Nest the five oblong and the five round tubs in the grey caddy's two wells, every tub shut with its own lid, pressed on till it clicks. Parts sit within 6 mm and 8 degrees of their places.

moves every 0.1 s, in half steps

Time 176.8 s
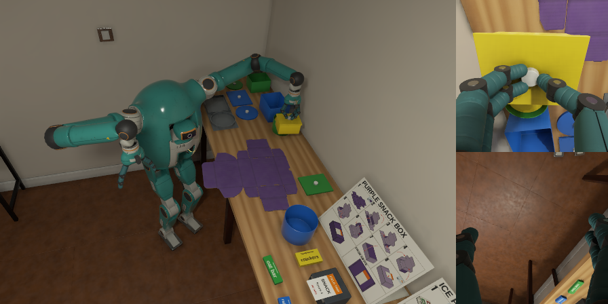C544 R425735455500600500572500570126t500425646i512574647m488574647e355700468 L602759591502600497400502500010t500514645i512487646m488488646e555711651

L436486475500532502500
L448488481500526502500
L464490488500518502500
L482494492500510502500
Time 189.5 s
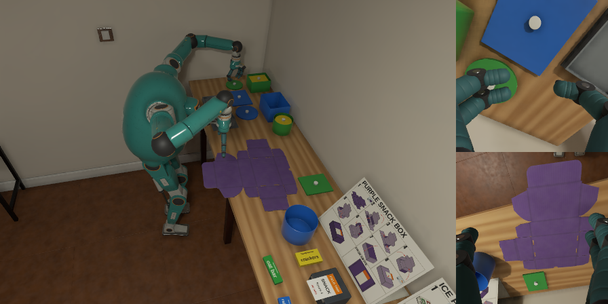C544 R510735507500600500494500600126t500425646i512574647m488574647e454700463 L533780720501600499429500429045t500532630i512469631m488470631e458722733

L513536588
L513536588
L513534586
L513532580
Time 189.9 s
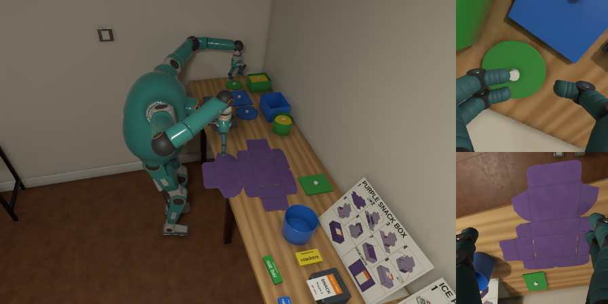C544 R510735507500600500494500600126t500425646i512574647m488574647e454700463 L536788740501600498430500429045t500532630i512469631m488470631e460726733

L511524562
L507516542
L502508522
hold
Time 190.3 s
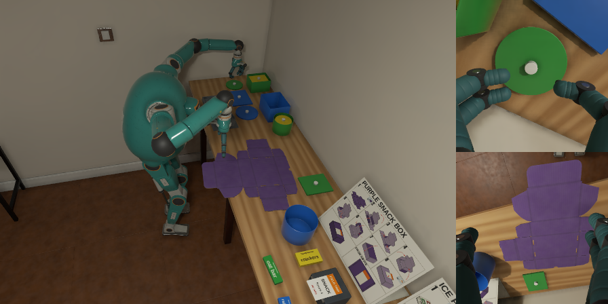C544 R510735507500600500494500600126t500425646i512574647m488574647e454700463 L537791747501600499429500429045t500532630i512469631m488470631e463729732

L500500500
hold
L500504500t500494500i500504500m500504500
L498520502t500493500i500505500m500505500
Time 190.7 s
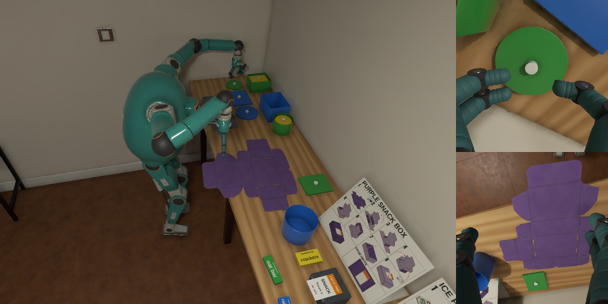C544 R510735507500600500494500600126t500425646i512574647m488574647e454700463 L537792747501600499430500429041t500529630i512471631m488471631e463729732

L494542504i500505500m500505500
L492560504t500497500i500505500m500505500
L492566504t500498500i500505500m500505500
L494556504i500505500m500505500
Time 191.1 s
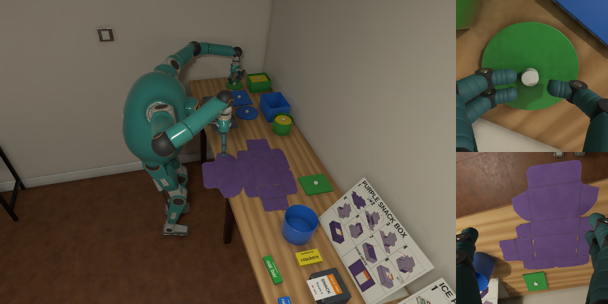C544 R510735507500600500494500600126t500425646i512574647m488574647e454700463 L536803748501600499430500429031t500525630i512476631m488477631e463734732

L498538502t500498500i500505500m500505500
L500520500t500497500i500505500m500505500e504502498
L500510500t500496500i500505500m500505500
L500502500500500500500t500496500i500505500m500505500
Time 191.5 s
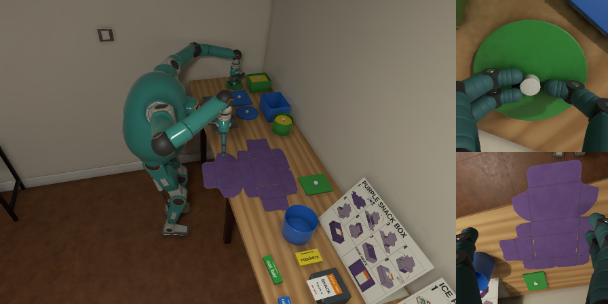C544 R510735507500600500494500600126t500425646i512574647m488574647e454700463 L536808749501600499430500429021t500521630i512483631m488483631e463736732

Lt500496500i500505500m500505500
Lt500496500i500505500m500501500
L500502500t500496500i500505500
Lt500496500i500500499
Lt500498498i500503498m500503498
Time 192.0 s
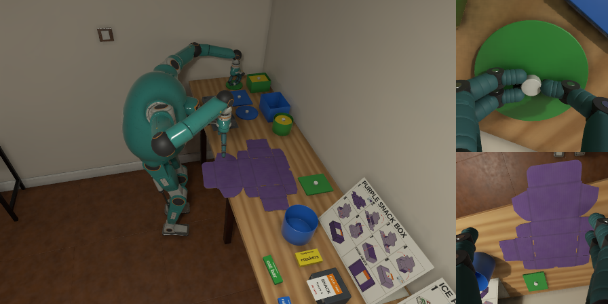C544 R510735507500600500494500600126t500425646i512574647m488574647e454700463 L536808748501600499430500429015t500517630i512486631m488484631e463736732

Lt500493495i500508496m500508496
Lt500488492i500513493m500512494
Li500512494
L500500500t500489494i500511495
L500494500t500490495i500510496m500509496
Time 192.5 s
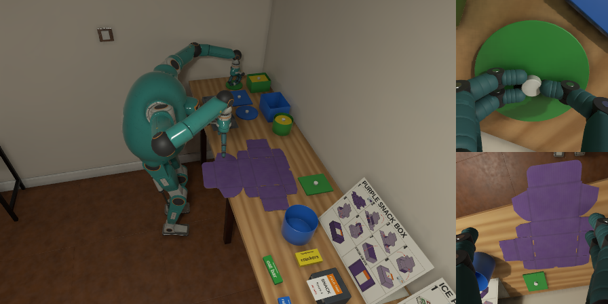C544 R510735507500600500494500600126t500425646i512574647m488574647e454700463 L536809749501600499430500429013t500517629i512487631m488486630e463736732

L502472498
L504444494i500510495
L514422482500498500500
L524410470500494500500
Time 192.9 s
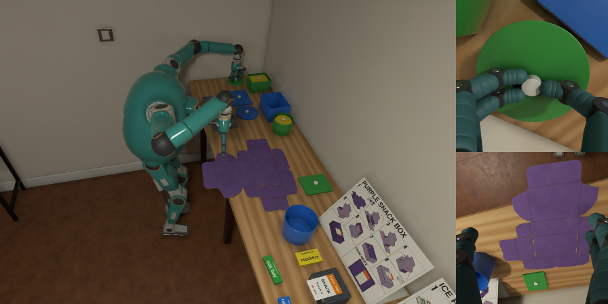C544 R509735507500600500494500600126t500425646i512574647m488574647e454700463 L538795746501600499430500428013t500517629i512487631m488486631e463732732

L529412460500494500500
L535420452500494502500
L543438441500492502500
L549456437500490500500
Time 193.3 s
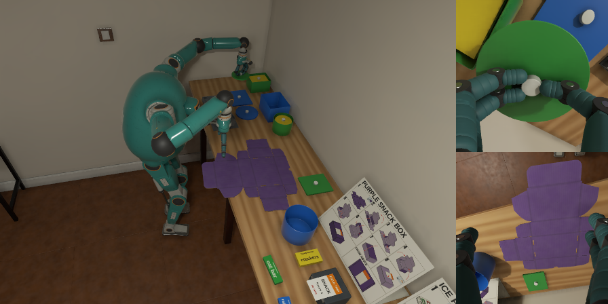C544 R510735507500600500494500600126t500425646i512574647m488574647e454700463 L545780736501600499434500425013t500517629i512487631m488486631e469727729

L541472445498492500500
L530480462500494500500
L516490480500496500500
hold
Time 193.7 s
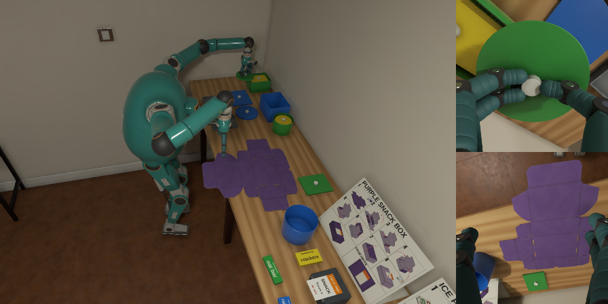C544 R510735507500600500494500600126t500425646i512574647m488574647e454700463 L551776727501600499438499422013t500517629i512487631m488486631e476727725

hold
hold
B501499497
B502496488
B504491475
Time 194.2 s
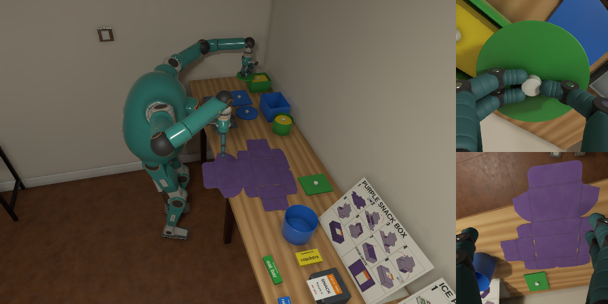C544 R509735505500600500496500600126t500425646i512574647m488574647e452700462 L554776725501600498436499423013t500517629i512487631m488486631e479727724

B507486462
B509482451
B511479441
B512476434
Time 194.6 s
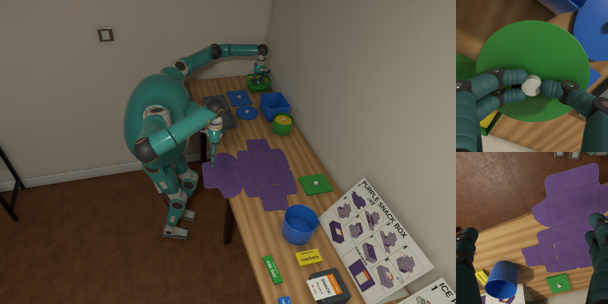C544 R499735487500600500510500599126t500425646i512574647m488574647e437700453 L575776698500600498426499433013t500517629i512487631m488486631e500727708

B512474429
B512472426
L498498498 B512472426
B512473428
